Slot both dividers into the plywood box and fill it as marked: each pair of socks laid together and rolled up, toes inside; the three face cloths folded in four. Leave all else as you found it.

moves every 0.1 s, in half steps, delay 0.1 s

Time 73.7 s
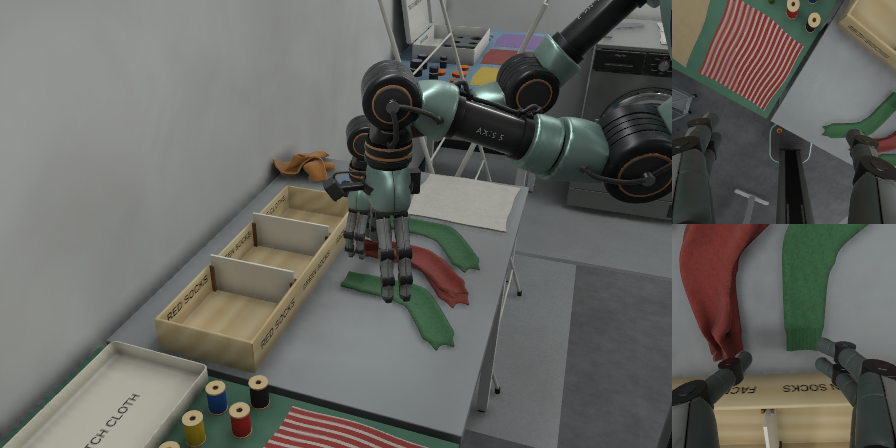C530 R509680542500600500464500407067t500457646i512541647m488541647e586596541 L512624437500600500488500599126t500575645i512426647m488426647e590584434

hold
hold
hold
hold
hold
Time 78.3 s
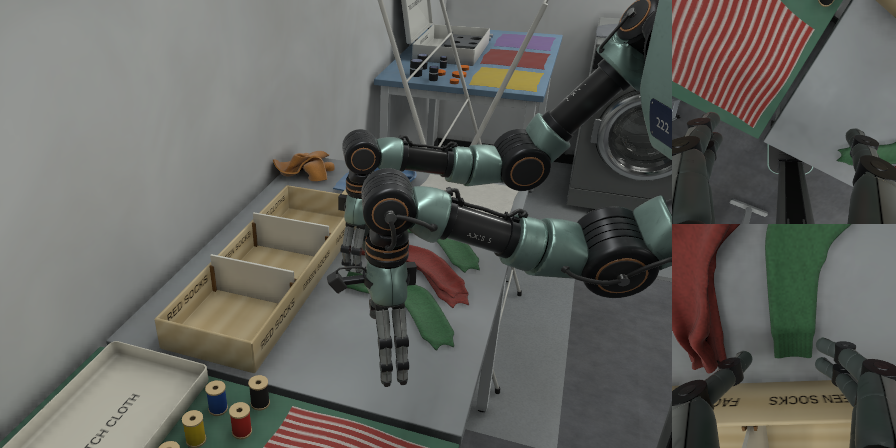C530 R508686537500600501464500407067t500457646i512541647m488541647e587635541 L513661437500600500488500599126t500575645i512426647m488426647e590622435

hold
hold
hold
R500514490
R497528484
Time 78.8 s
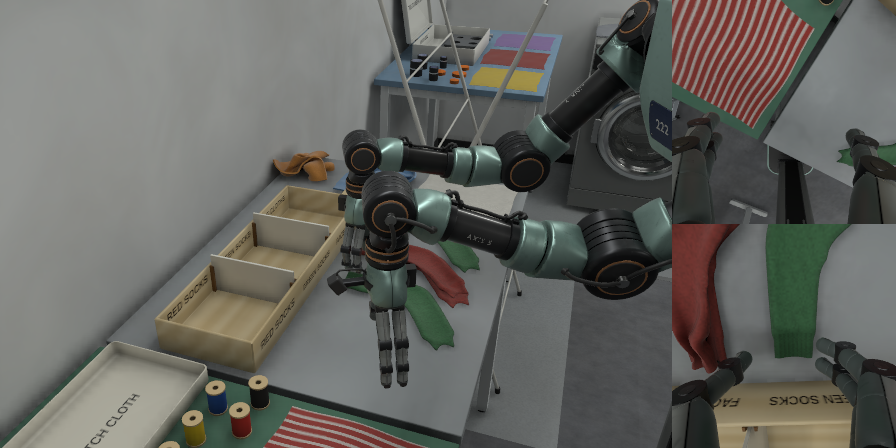C530 R507687536500600501464500407067t500457646i512541647m488541647e587635541 L513662437500600500488500599126t500575645i512426647m488426647e590622435

R497532487
R499530493498502501500
R502526496
R503524497500500500500
R503518497
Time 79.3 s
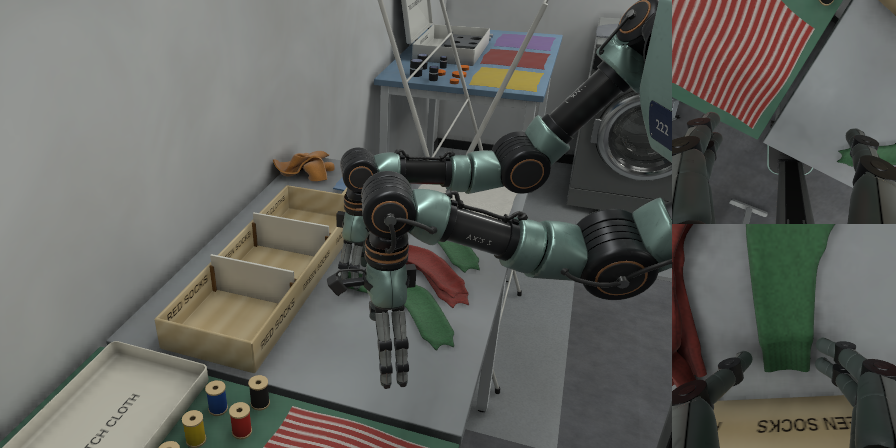C530 R507696534500600500464500407067t500457646i512541647m488541647e587635539 L513662437500600500488500599126t500575645i512426647m488426647e590622435

R502512499
R502506499
hold
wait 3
R500498500
hold
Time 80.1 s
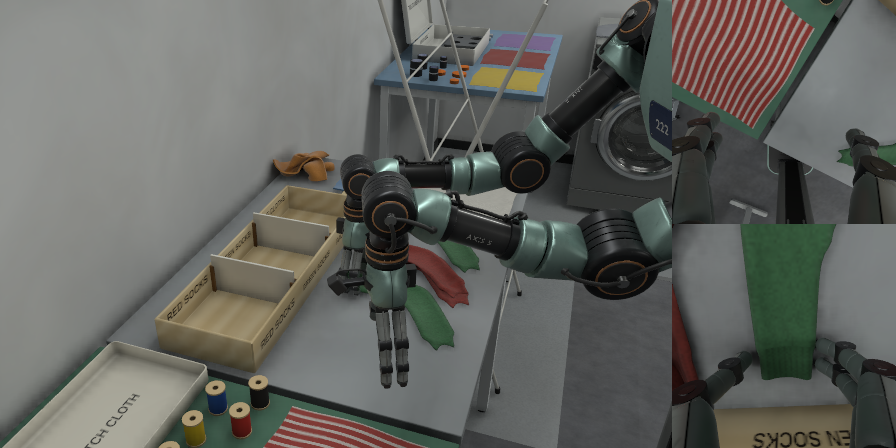C530 R507698534500600500464500407067t500457646i512541647m488541647e586634539 L513662437500600500488500599126t500575645i512426647m488426647e590622435

hold
R502498499
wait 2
Rt500502500i500498500m500498500
Rt500506499i500495499m500495499
Rt500508499i500494499m500494499
Rt500509499i500493499m500493499
Rt500507499i500494500m500494500
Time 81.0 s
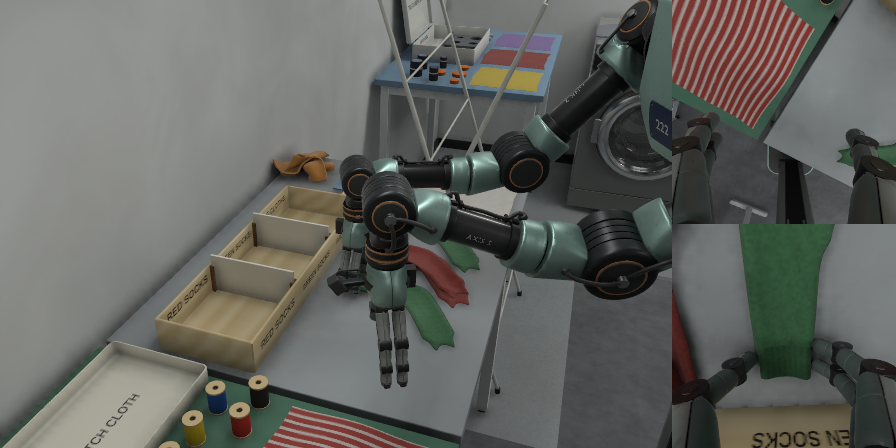C530 R506698534500600500464500407054t500465645i512536646m488536646e586634539 L513662437500600500488500599126t500575645i512426647m488426647e590622435

Rt500498501i500500501m500500501
Rt500500501i500500501m500500501
Rt500504500i500497500m500497500
Rt500509498i500494499m500494499
Rt500509498i500493499m500493499
Rt500508499i500493499m500493499
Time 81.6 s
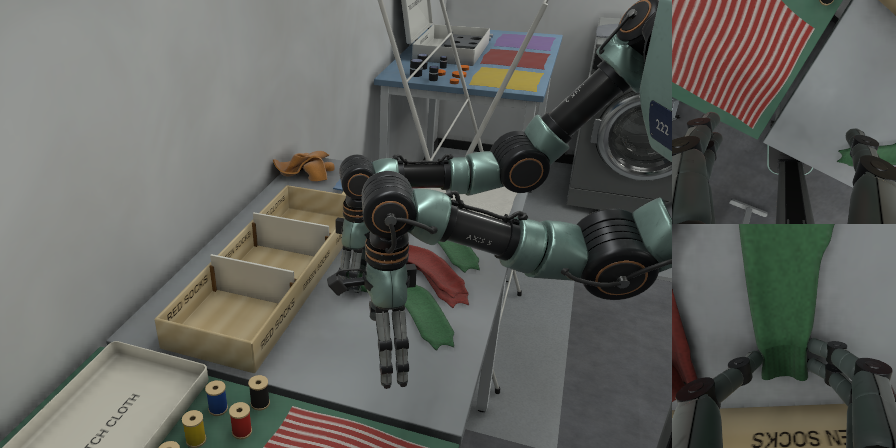C530 R506698534500600500464500407041t500472644i512530646m488530646e586634539 L513662437500600500488500599126t500575645i512426647m488426647e590622435

Rt500506499i500494499m500494499
Rt500505499i500494499m500494499
Rt500505500i500495500m500495500
Rt500504500i500496500m500496500
Rt500504500i500496500m500496500
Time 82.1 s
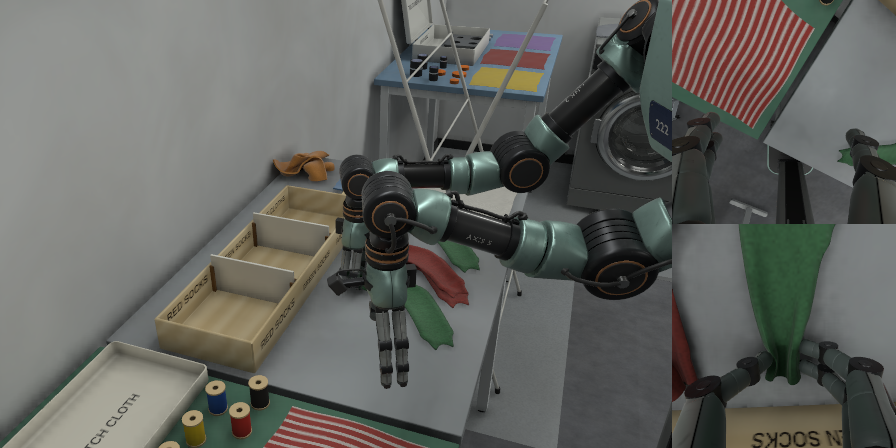C530 R506698534500600500464500407025t500480643i512522645m488522645e586634539 L513662437500600500488500599126t500575645i512426647m488426647e590622435

Rt500504500i500496500m500496500
Rt500504500i500496500m500496500
Rt500504500i500496500m500496500
Rt500504499i500496499m500496499
Ri500496499m500496499
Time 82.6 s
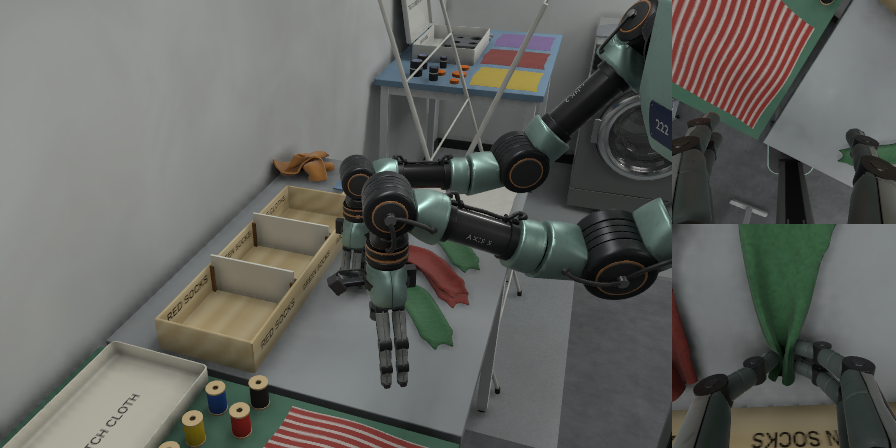C530 R506698534500600500464500407013t500486643i512517645m488517645e586634539 L513662437500600500488500599126t500575645i512426647m488426647e590622435

Rt500503499
Ri500497500m500497500
Rt500502500
Rt500502500i500498500m500498500
Rt500502500i500498500m500498500
Rt500502500i500498500m500498500
Rt500502500i500498500m500498500
Rt500502500i500498500m500498500
Rt500503500i500497500m500498500
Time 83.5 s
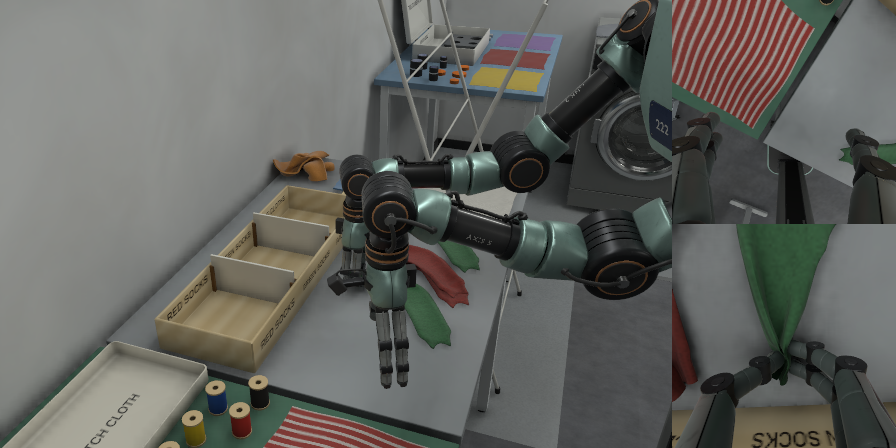C530 R506698534500600500464500407001t500492643i512510645m488510645e586634539 L513662437500600500488500599126t500575645i512426647m488426647e590622435

Rm500497499
Rt500503499i500497499
Rt500504499i500497499m500496499
hold
Ri500497499
R503496500t500504498i500496499 L502496499
R503490500e496490501 L502490499e496490498
R503478500e494476499 L503478497e497478497
R502464499e494462499 L504464499e497464497
R503454497e496456498 L504454499e496456498
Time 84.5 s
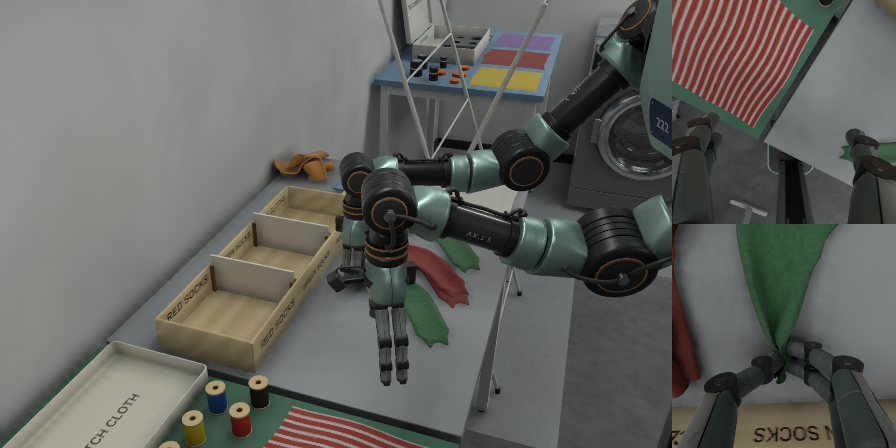C530 R506695534500600500464500407000t500493644i512509645m488509645e586630539 L512658437500600500488500599126t500575645i512426647m488426647e590618435

R504444499e497456500 L503446500e494452499
R504450499e496456501 L502452499e495454497
R502454499e494454499 L502456499e496454498
R502460499e494454499 L503460497e497456497
R502454499e494454499 L504454499e496454498
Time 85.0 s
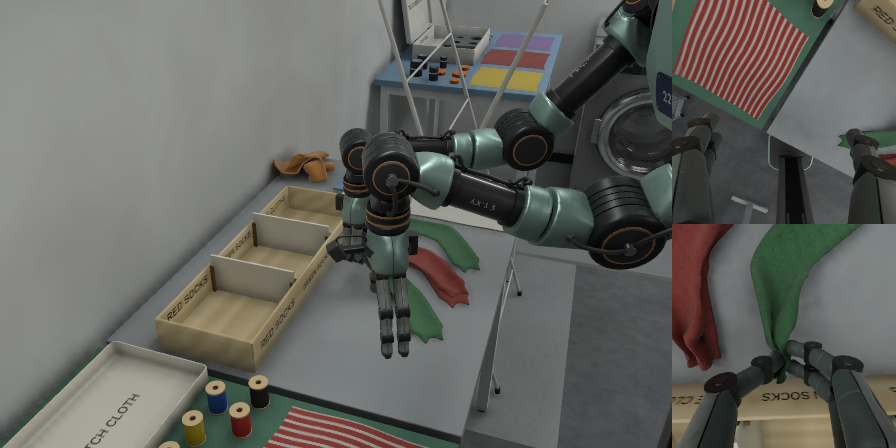C530 R506682534500600500464500407000t500493644i512509645m488509645e586619539 L513646437500600500488500599126t500575645i512426647m488426647e590606435

R503452500e494454499 L504454499e496454498
R503456500e494456499 L503456500e496456498
R503460500e494456499 L503460500e496456498
R502460499e494456499 L502460499e497456497
R502460499e496456498 L503462497e497458497
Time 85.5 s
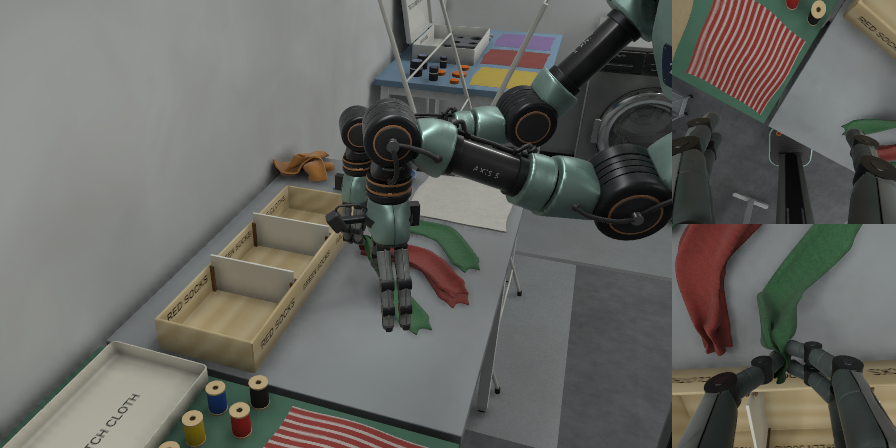C530 R506671534500600500464500407000t500493643i512509645m488509645e586608539 L513634437500600500488500599126t500575645i512426647m488426647e590595435

R504460499e496456498 L503460497e497458497
R504458499e496454498 L504458499e497454497
R504462499e494452499 L504464499e497456497
R502474499e493462498 L503476500e497466497
R502488499e494480499 Le497482497
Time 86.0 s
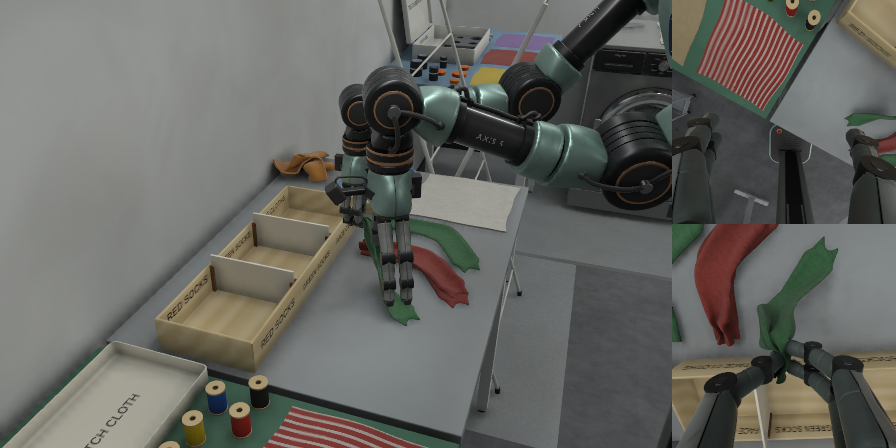C530 R506662534500600500464500407000t500493644i512509645m488509645e586599539 L513625437500600500488500599126t500575645i512426647m488426647e590586435

L502496499
hold
hold
L504496499
hold
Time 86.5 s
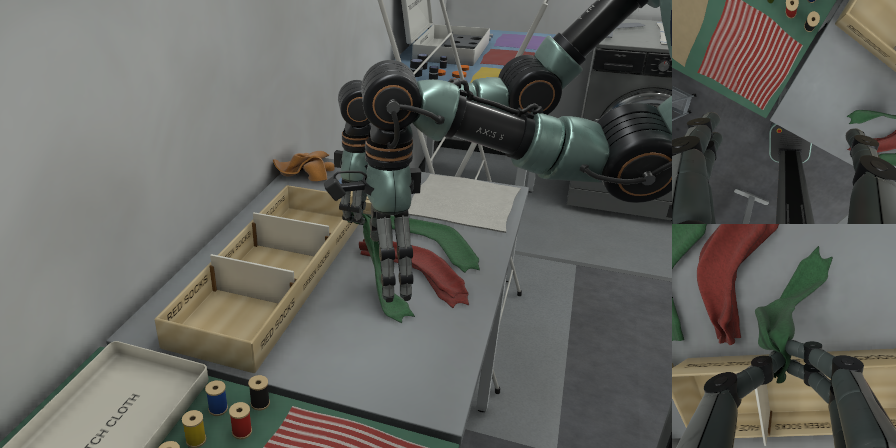C530 R506661534500600500464500407000t500493643i512509645m488509645e586597539 L512624437500600500488500599126t500575645i512426647m488426647e590584435

R504494499501500502500
R507486499504500505500
R514476499509500511500
R522462498514500517500
R526450497519500523500
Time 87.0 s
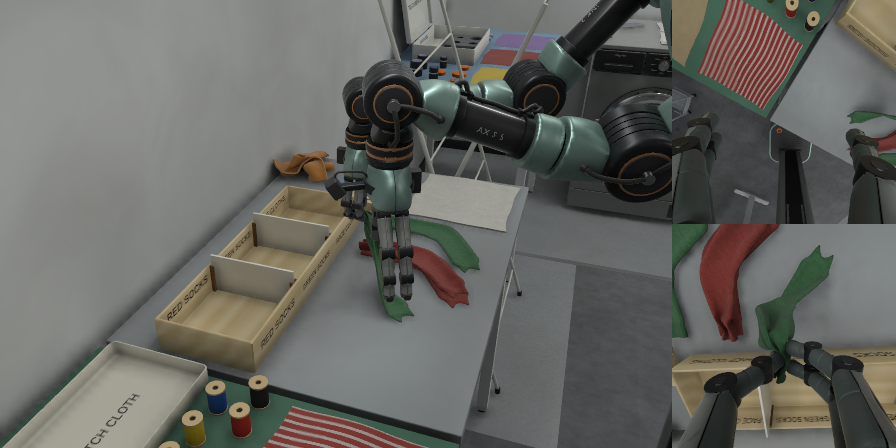C530 R508657535494600505464502407000t500493644i512509645m488509645e593602538 L512624437500600500488500599126t500575645i512426647m488426647e590584435

R530444499522500523500
R533444499522500523500
R531448500519500520500
R529454504517500517500
R528458508514500514500
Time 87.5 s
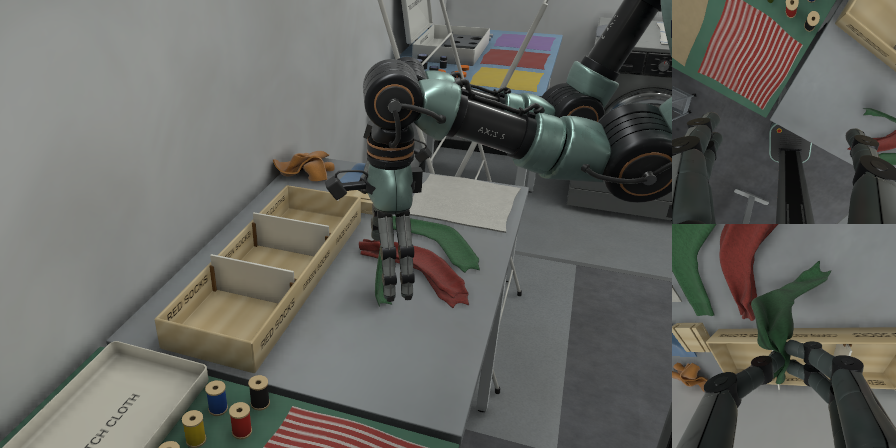C530 R514644535475594521463511408000t500493644i512509645m488509645e606609532 L513624437500600500488500599126t500575645i512426647m488426647e590584435

R529460513511500514500
R530460517510500512500
R532462520509500511500
R532466520508502509500
R533472522508502506500
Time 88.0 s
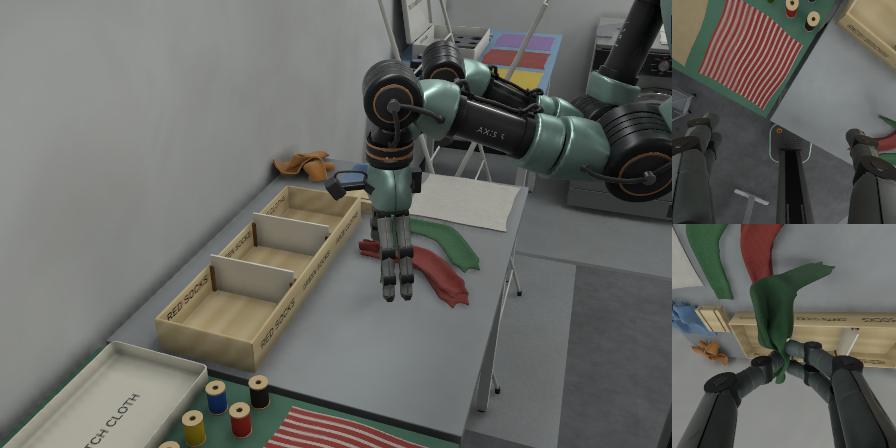C530 R522632540463587531461516409000t500493644i512509645m488509645e618613529 L513624437500600500488500599126t500575645i512426647m488426647e590584435

R534478519507500505500
R534486519
R538494518503500500500
R541498518
R544500515503502497500
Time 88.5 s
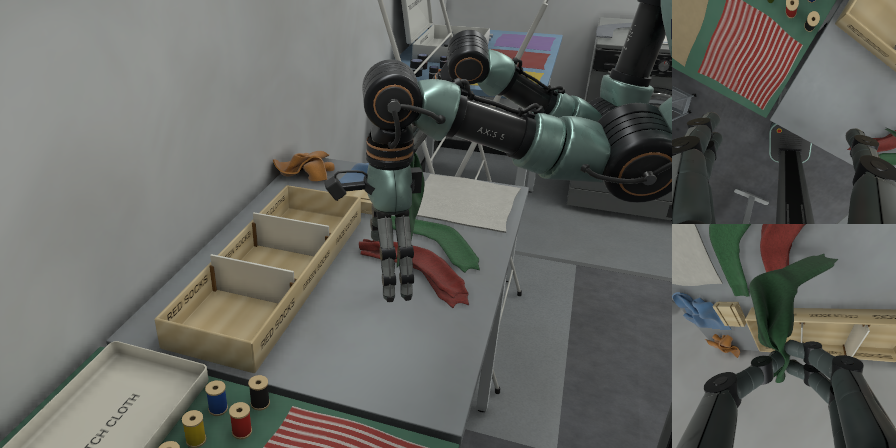C530 R531629545460585535460518410000t500493644i512509645m488509645e627614532 L513624437500600500488500599126t500575645i512426647m488426647e590584435

R547500516
R551502515
R554502515502500496500
R554502515
R554502515500502497500
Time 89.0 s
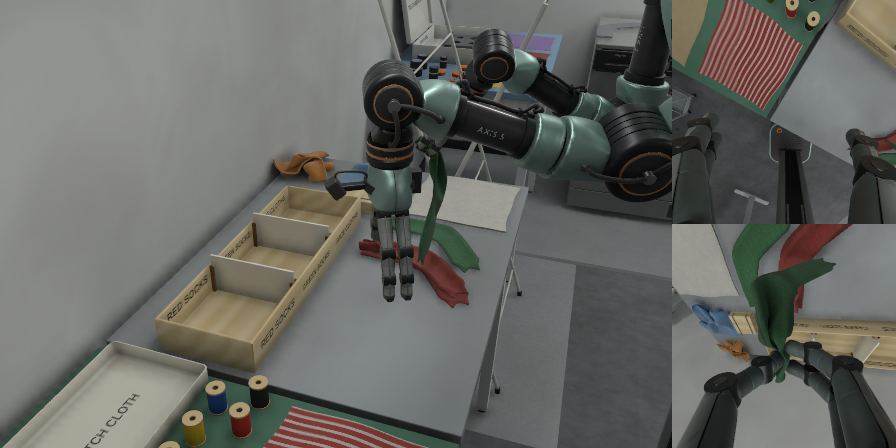C530 R543629549462585536460520411000t500493644i512509645m488509645e636615536 L513624437500600500488500599126t500575645i512426647m488426647e590584435

R556504514500502497500
R554502512502502496500
R550502510
R546502509500500497500
R543502508500500497500
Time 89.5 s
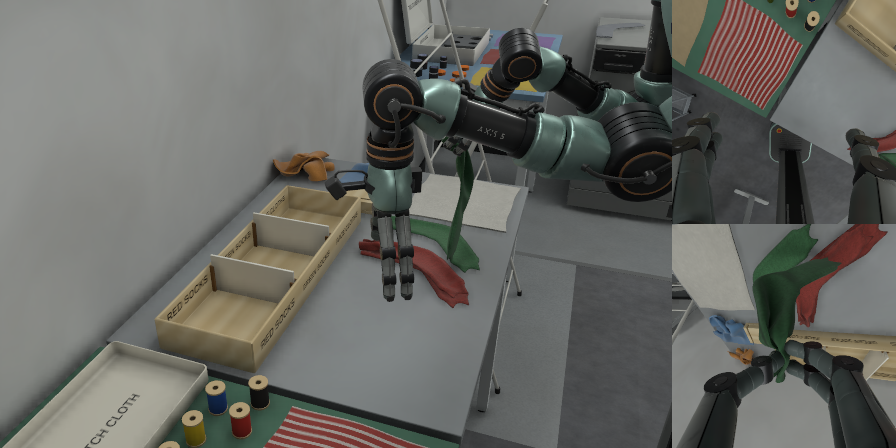C530 R558631553465586537460522411000t500493644i512509645m488509645e651614543 L513624437500600500488500599126t500575645i512426647m488426647e590584434

R538502508500502497500
R532502507
R525500505500500497500
R518500503
R511500501
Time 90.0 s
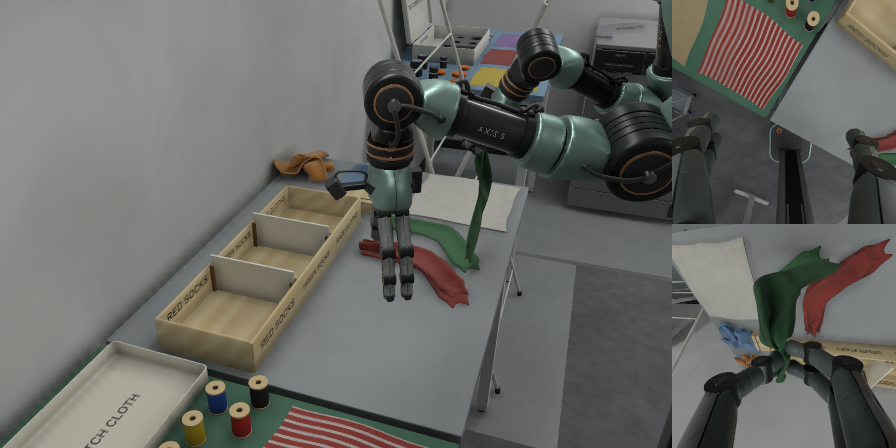C530 R566631555467587538460523411000t500493644i512509645m488509645e658612547 L513624437500600500488500599126t500575645i512426647m488426647e590584434

hold
hold
hold
hold
hold
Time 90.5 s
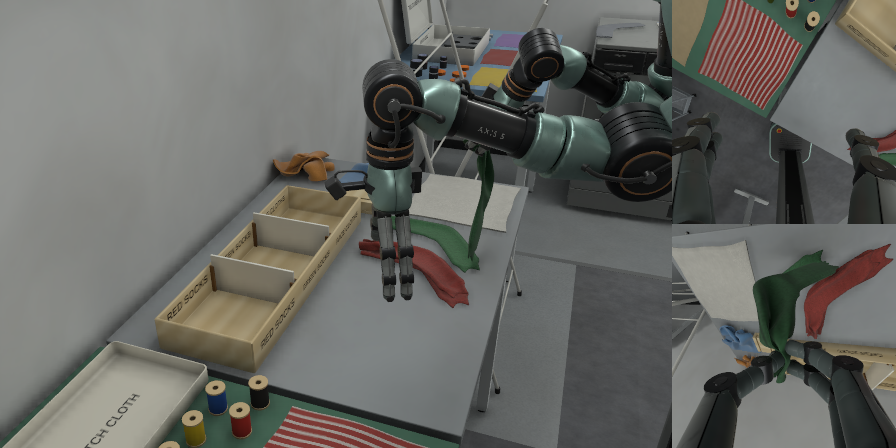C530 R567632555467587538460523411000t500493644i512509645m488509645e659612548 L513624437500600500488500599126t500575645i512426647m488426647e590584434

hold
hold
hold
hold
hold
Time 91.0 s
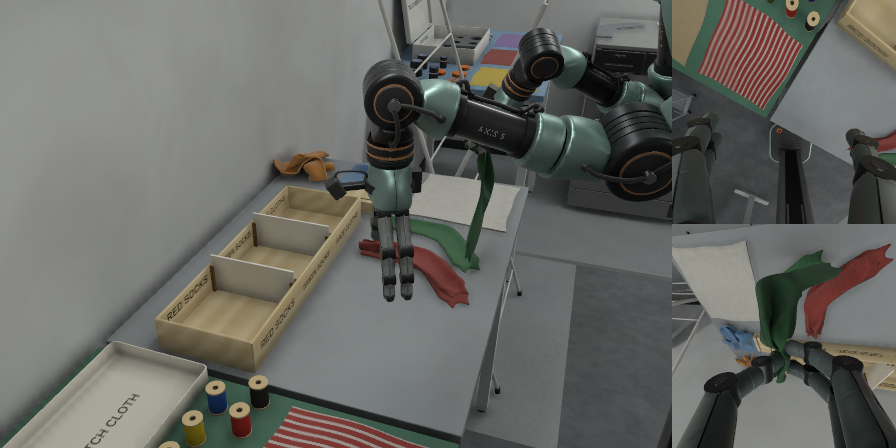C530 R567632555467587538460523411000t500493644i512509645m488509645e659612547 L513624437500600500488500599126t500575645i512426647m488426647e590584434

hold
hold
hold
hold
hold
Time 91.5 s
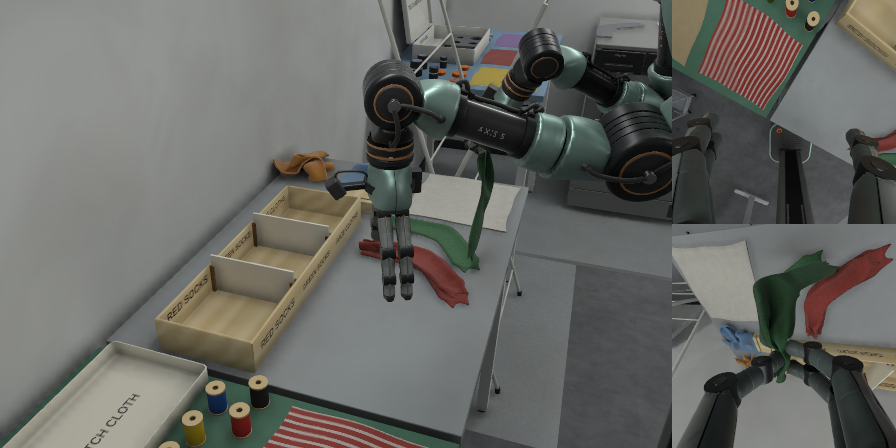C530 R567632555467587538460523411000t500493644i512509645m488509645e659612547 L513624437500600500488500599126t500575645i512426647m488426647e590584434

hold
hold
hold
hold
hold
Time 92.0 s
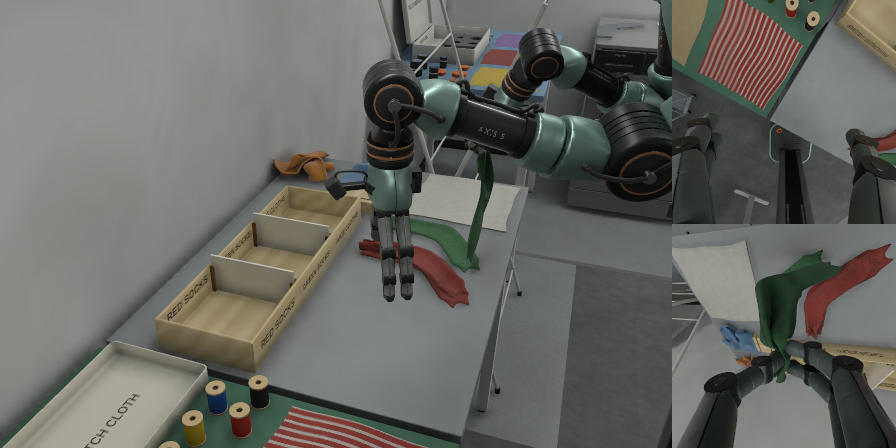C530 R567632555467587538460523411000t500493644i512509645m488509645e659612547 L513624437500600500488500599126t500575645i512426647m488426647e590584434

hold
hold
hold
hold
hold
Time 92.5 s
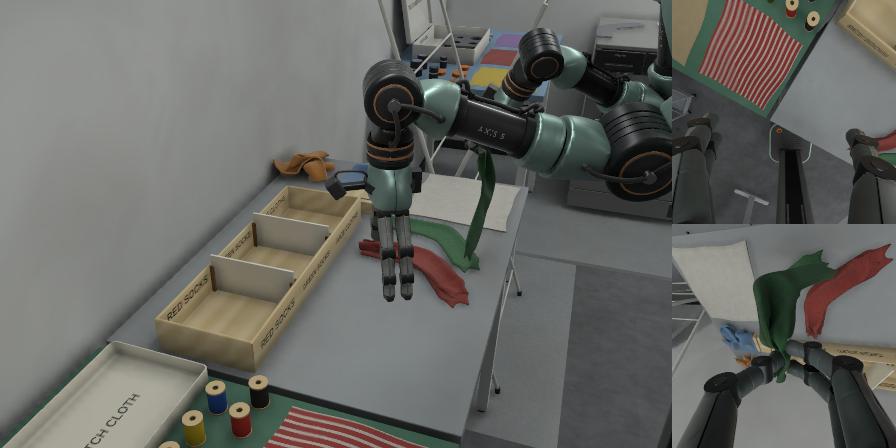C530 R567632555467587538460523411000t500493644i512509645m488509645e659612547 L513624437500600500488500599126t500575645i512426647m488426647e590584434

hold
hold
hold
hold
hold
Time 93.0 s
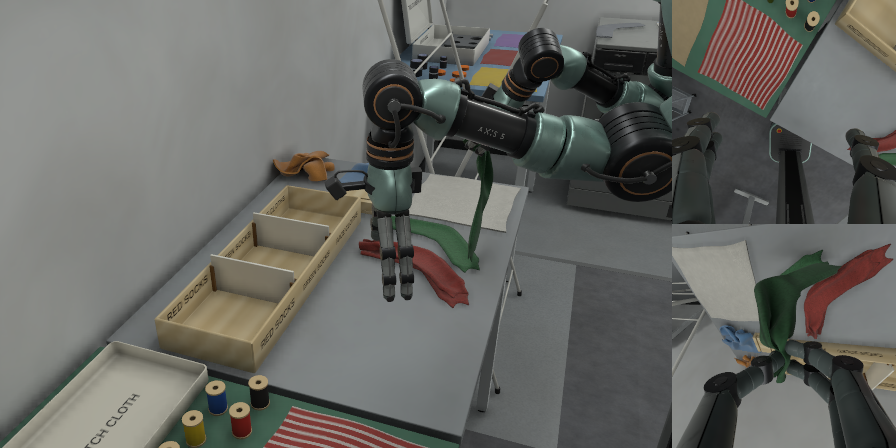C530 R567632555467587538460523411000t500493644i512509645m488509645e659612547 L513624437500600500488500599126t500575645i512426647m488426647e590584434

hold
hold
hold
hold
hold
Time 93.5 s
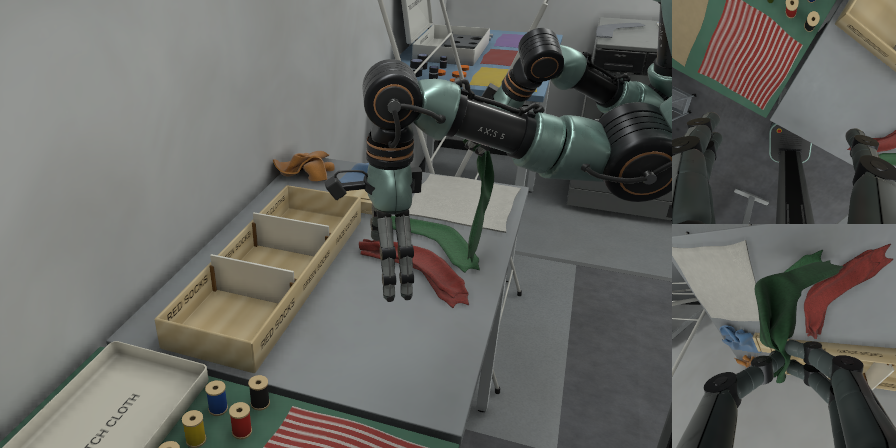C530 R567632555467587538460523411000t500493644i512509645m488509645e659612547 L513624437500600500488500599126t500575645i512426647m488426647e590584434

hold
hold
hold
hold
hold
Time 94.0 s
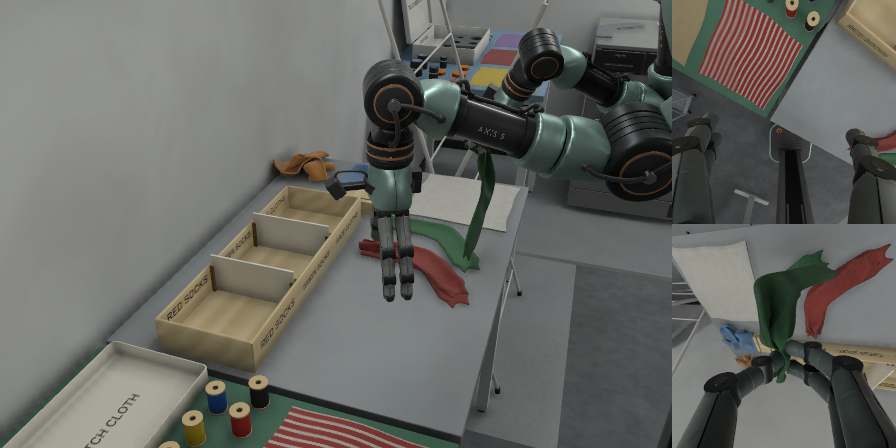C530 R567632555467587538460523411000t500493644i512509645m488509645e659612547 L513624437500600500488500599126t500575645i512426647m488426647e590584434

R506500498
R511502494
R516506492
R519510489
R521512488
R519514489499500498500
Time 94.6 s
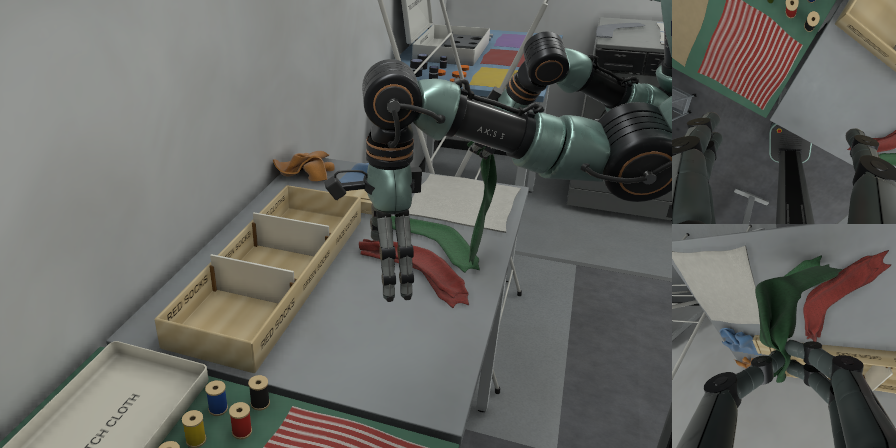C530 R571634553467587538460523411000t500493644i512509645m488509645e665610540 L513624437500600500488500599126t500575645i512426647m488426647e590584434

R515516493
R510518497
R503518500497500500500
R495518507
R486520514
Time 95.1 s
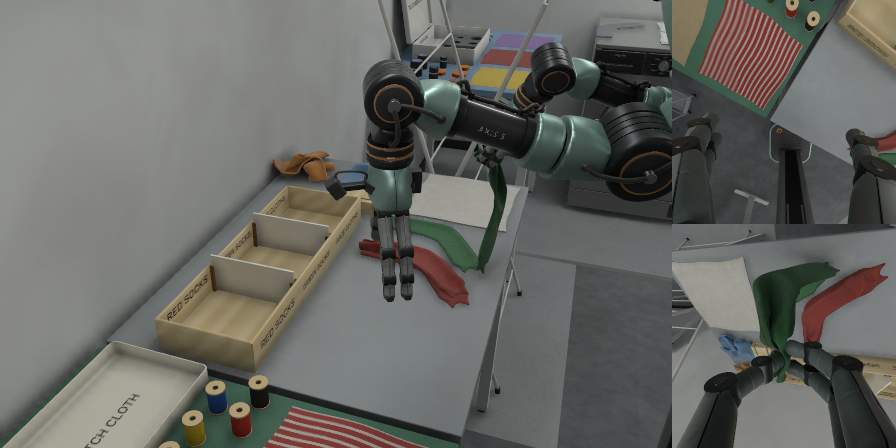C530 R573639552468588536460522411000t500493644i512509645m488509645e667609542 L513624437500600500488500599126t500575645i512426647m488426647e590584434

R483524520
R481526521499500498500
R479526522
R478526523496500498500
R478526523
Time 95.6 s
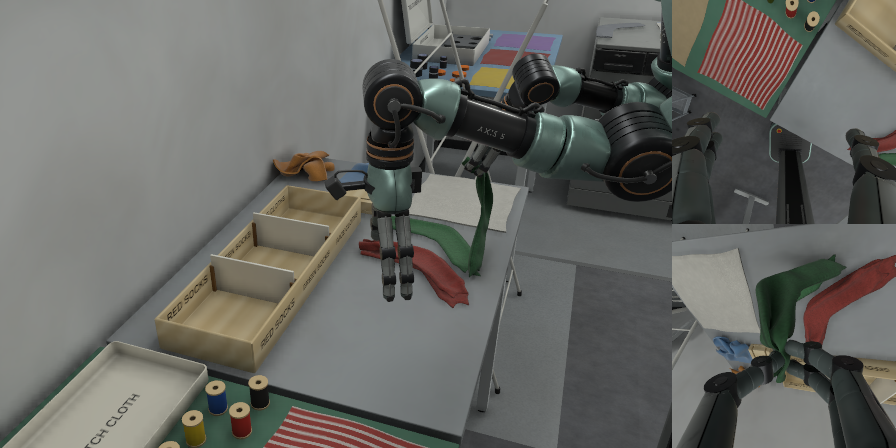C530 R567646558469588535460522411000t500493644i512509645m488509645e660609558 L513624437500600500488500599126t500575645i512426647m488426647e590584434

R478526523496500498500
R475526523495498497500
R475528526495498497500
R473528527493500498500
R475526526493500498500
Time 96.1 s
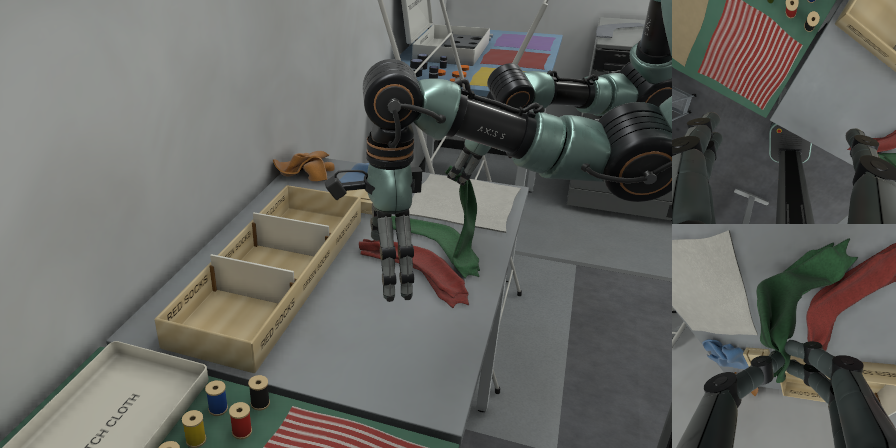C530 R560654565472591531461519410000t500493644i512509645m488509645e652606571 L513624437500600500488500599126t500575645i512426647m488426647e590584434

R473524527493500498500
R475526526495500497500
R475524526495498497500
R473522527493498498500
R472522529493500498500
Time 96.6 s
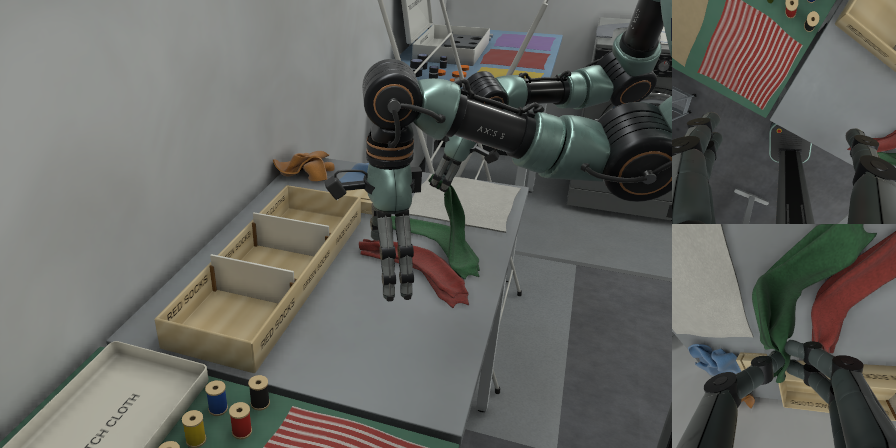C530 R552662573474593526462515409000t500493644i512509645m488509645e644603578 L513624437500600500488500599126t500575645i512426647m488426647e590584435

R472524529495500497500
R472524529495500497500
R473522527495500497500
R476522525495498497500
R478526523495498497500
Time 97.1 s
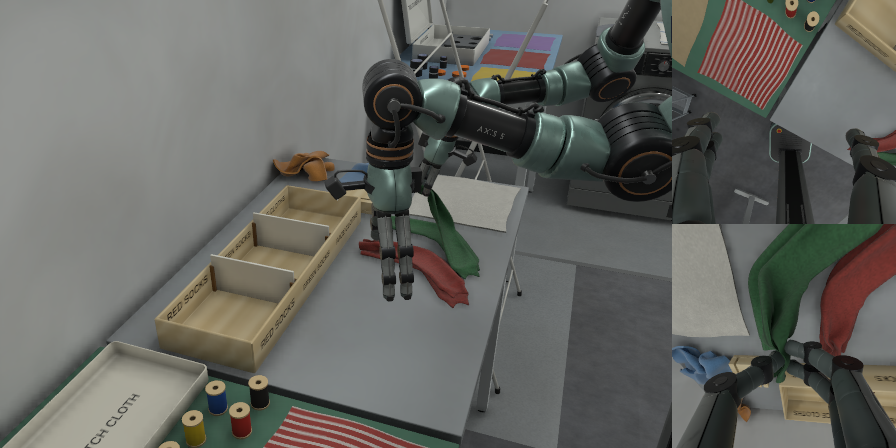C530 R545668580477595521462511408000t500493643i512509645m488509645e636603580 L512624438500600500488500599126t500575645i512426647m488426647e590584435

R479528525493500495500
R479528525493500495500
R478528523495500494500
R481528521495500494500
R481528521495500494500
